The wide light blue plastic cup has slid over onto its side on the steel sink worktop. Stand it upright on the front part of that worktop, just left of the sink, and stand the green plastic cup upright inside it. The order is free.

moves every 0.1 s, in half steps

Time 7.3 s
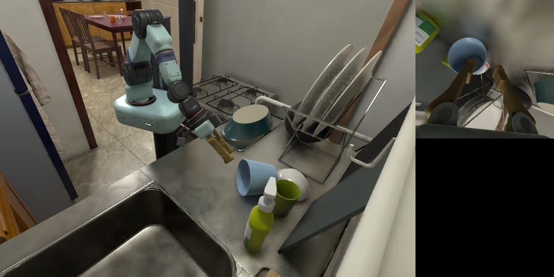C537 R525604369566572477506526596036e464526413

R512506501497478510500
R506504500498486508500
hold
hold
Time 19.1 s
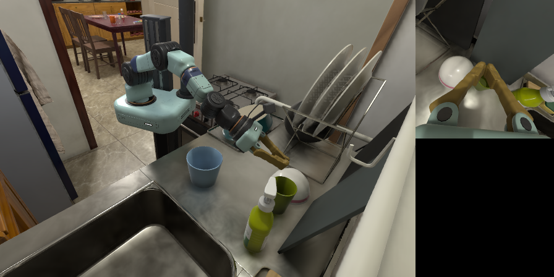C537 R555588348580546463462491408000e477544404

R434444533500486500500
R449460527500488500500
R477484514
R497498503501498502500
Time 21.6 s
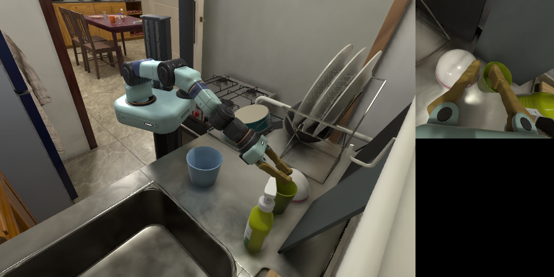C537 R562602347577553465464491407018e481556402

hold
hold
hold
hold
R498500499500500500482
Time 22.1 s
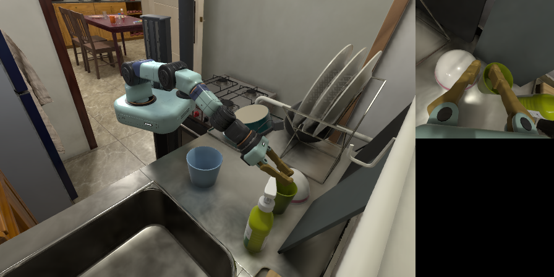C537 R562602347577553465464491407018e481557402

hold
hold
hold
hold
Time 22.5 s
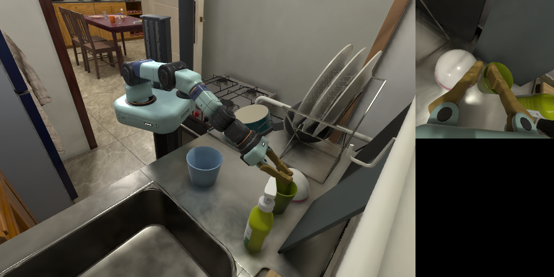C537 R562602347577553465464491407003e481557402

hold
hold
hold
R500498500
R498488501
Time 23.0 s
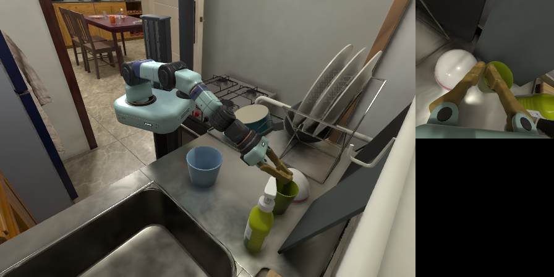C537 R562602347577553465464491407002e481557402

R493476504
R483464508
R476454512
R466450517500498500500
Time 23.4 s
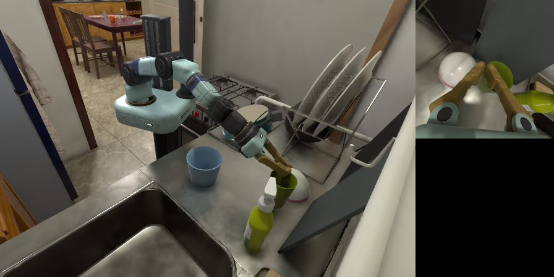C537 R560596348577552465463491407002e479548403

R455446520500496500500
R443444525500494500500
R433444530499492502500
R427448535500492500500
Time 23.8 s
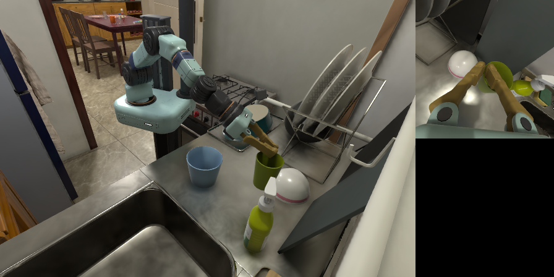C537 R548583353579552467467491406002e470533408

R423454536502492501500
R420464537502492501500
R417474541502492501500
R415486540500492500500
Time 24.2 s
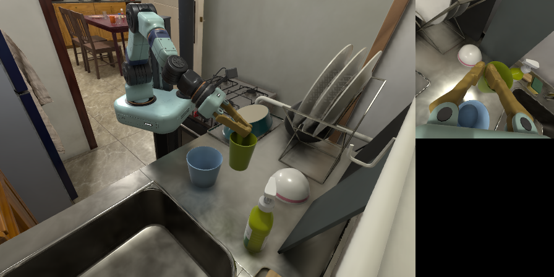C537 R531574361581552471472491405002e458522416

R419498537499492502500
R428508531501494502500
R440514526501496502500
R457520521502496501500
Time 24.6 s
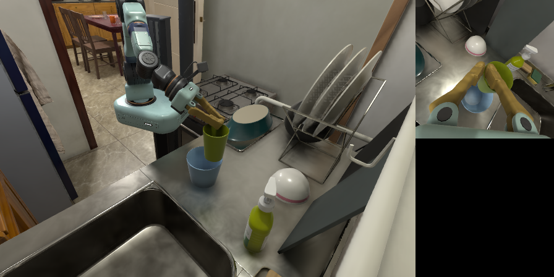C537 R515575367581552474475491404002e450518423

R471520514
R485514508
R495506503
hold
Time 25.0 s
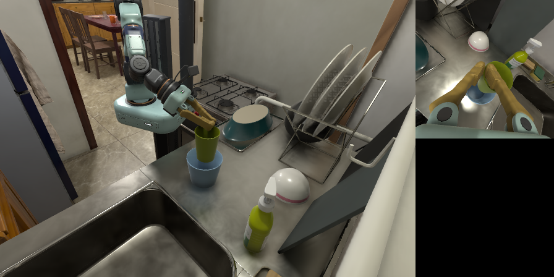C537 R511578369582552476477492403002e449518423

hold
R498514499
R498530499
R498544499498500499500
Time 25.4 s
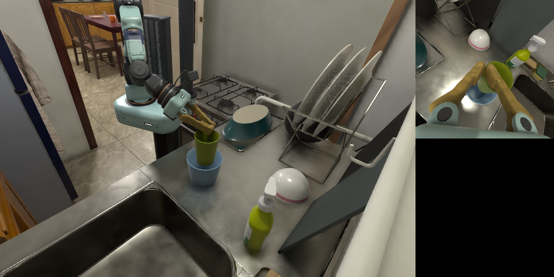C537 R511582369582552476477491403002e449518421

R498552501
R498552501
R499548502
R500542500500500500500
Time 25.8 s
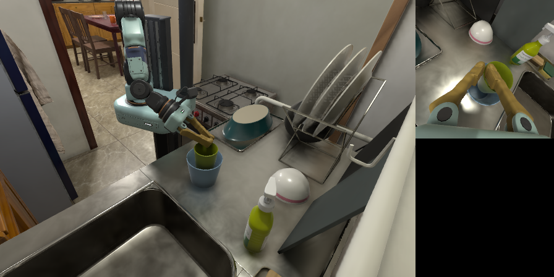C537 R511592369582552475477491403002e452522414

R500538500
R498532499
R498526501
R499520502
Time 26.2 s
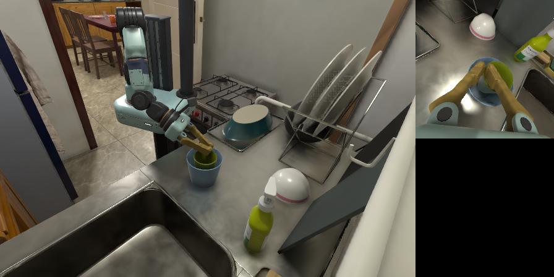C537 R511600369582552475477491403002e454525409

R499514502
R500508500
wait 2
R500500500500500500510
R500500500500500500503
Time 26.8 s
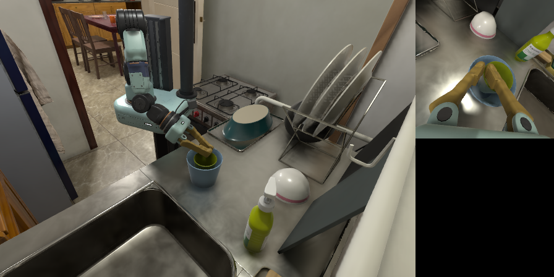C537 R511601369582551475477491403002e454526407

hold
hold
hold
hold
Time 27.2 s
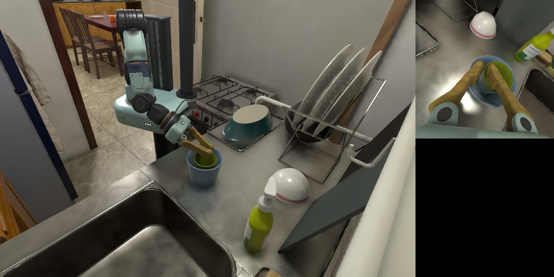C537 R511601369582552475477491403008e454526407

hold
hold
R498482499500500500540
R498462501499500502540
R495444503501500504540
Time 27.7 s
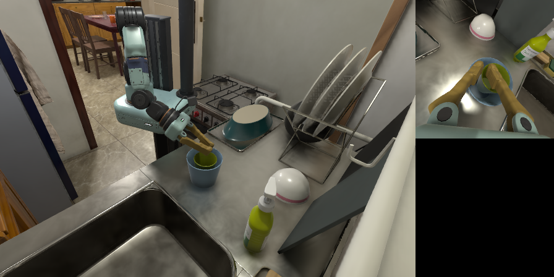C537 R510597369582552475477490403010e453524410

R490434505504500507540
R483430508506500514540
R477432508507500521540
R471440506506500523540
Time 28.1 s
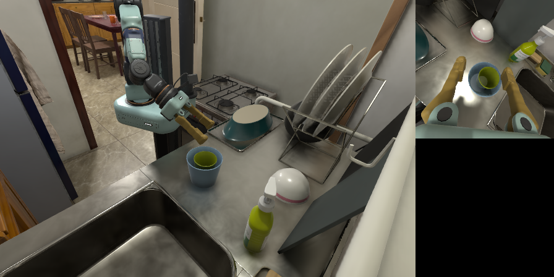C537 R507583371576561477478491403086e449517423

R469452508507500521500
R471468508504500514500
R477478508
R488488505501500502500
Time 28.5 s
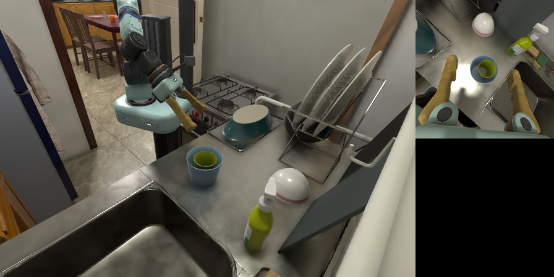C537 R501575372569569478478491403100e446516430

R498498501502500501500
hold
R500500500
hold
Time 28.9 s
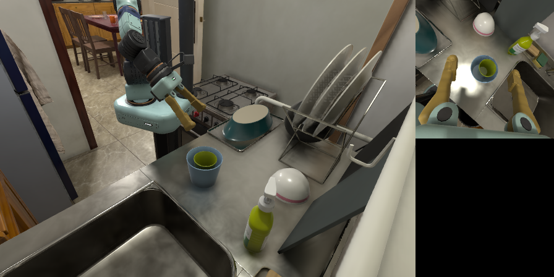C537 R501574372569570479478492403100e446515430

hold
hold
hold
hold
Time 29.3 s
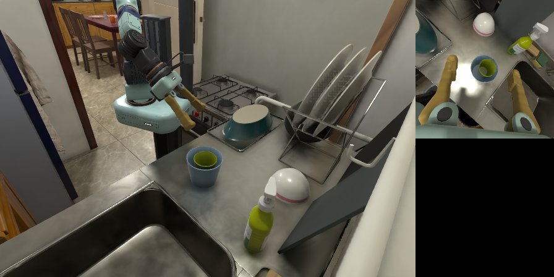C537 R501574372569569479478492403100e446515430

hold
hold
hold
hold
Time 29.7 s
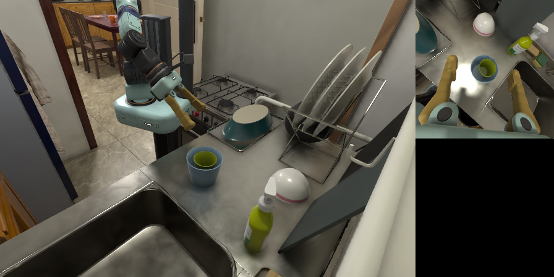C537 R501574372569569479478492403100e446515430

done
